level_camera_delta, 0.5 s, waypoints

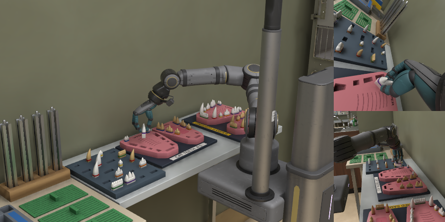R -90 709 1736, 0 100 0, -99 0 -13, 12, tips 12 24 104, 17 48 105, 3 48 106. Base. Camera 1605, 0 34 94, 100 0 0

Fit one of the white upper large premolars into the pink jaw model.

R549521587500449500488t500507498i500496499m500497499 B500500500
